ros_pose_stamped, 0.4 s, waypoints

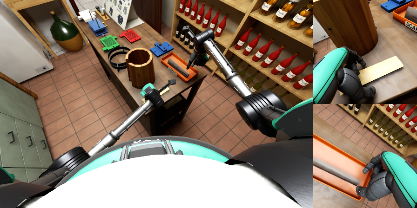R 560 -279 927, -3 30 -95, 52 -81 -28, 20, tips 15 22 125, 16 71 125, 6 44 74, -10 40 66, -21 39 59. L 438 -57 861, 16 -29 -94, -89 -46 0, 37, tips 15 -11 124, 15 -83 125, 6 -43 75, -10 -40 66, -21 -40 59. Base. Head -8 62. Camera 67 -10 1459, 46 -7 -89, -14 -99 0
right_pose: {position: {x: 0.5595, y: -0.2793, z: 0.9270}, orientation: {x: -0.950, y: -0.271, z: -0.025, w: 0.152}}
right_gripper: {position: 0.0203}
right_thumb: {thumb_x: 0.0147, thumb_y: 0.0221, thumb_z: 0.1246}
right_index: {index_x: 0.0155, index_y: 0.0714, index_z: 0.1254}
right_middle: {middle_x: 0.0060, middle_y: 0.0435, middle_z: 0.0740}
right_ring: {ring_x: -0.0097, ring_y: 0.0402, ring_z: 0.0656}
right_little: {little_x: -0.0215, little_y: 0.0394, little_z: 0.0592}
left_pose: {position: {x: 0.4378, y: -0.0569, z: 0.8611}, orientation: {x: 0.843, y: -0.511, z: 0.144, w: 0.085}}
left_gripper: {position: 0.0370}
left_thumb: {thumb_x: 0.0147, thumb_y: -0.0109, thumb_z: 0.1240}
left_index: {index_x: 0.0151, index_y: -0.0826, index_z: 0.1254}
left_middle: {middle_x: 0.0060, middle_y: -0.0432, middle_z: 0.0745}
left_ring: {ring_x: -0.0097, ring_y: -0.0399, ring_z: 0.0660}
left_little: {little_x: -0.0210, little_y: -0.0395, little_z: 0.0595}
base: {forward: 0.0000, left: 0.0000, turn_left: 0.000}
head: {pan: -0.141, tilt: 1.081}

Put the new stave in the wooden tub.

right_pose: {position: {x: 0.5592, y: -0.2792, z: 0.9269}, orientation: {x: -0.950, y: -0.271, z: -0.025, w: 0.152}}
right_thumb: {thumb_x: 0.0145, thumb_y: 0.0222, thumb_z: 0.1246}
right_index: {index_x: 0.0155, index_y: 0.0709, index_z: 0.1254}
right_middle: {middle_x: 0.0057, middle_y: 0.0439, middle_z: 0.0738}
right_ring: {ring_x: -0.0097, ring_y: 0.0403, ring_z: 0.0658}
right_little: {little_x: -0.0209, little_y: 0.0396, little_z: 0.0584}
left_pose: {position: {x: 0.4387, y: -0.0592, z: 0.8547}, orientation: {x: 0.843, y: -0.511, z: 0.146, w: 0.085}}
left_gripper: {position: 0.0357}
left_thumb: {thumb_x: 0.0148, thumb_y: -0.0139, thumb_z: 0.1240}
left_index: {index_x: 0.0151, index_y: -0.0801, index_z: 0.1254}
left_middle: {middle_x: 0.0060, middle_y: -0.0432, middle_z: 0.0746}
left_ring: {ring_x: -0.0098, ring_y: -0.0397, ring_z: 0.0662}
left_little: {little_x: -0.0208, little_y: -0.0395, little_z: 0.0595}
base: {forward: -0.0001, left: -0.0002, turn_left: 0.000}
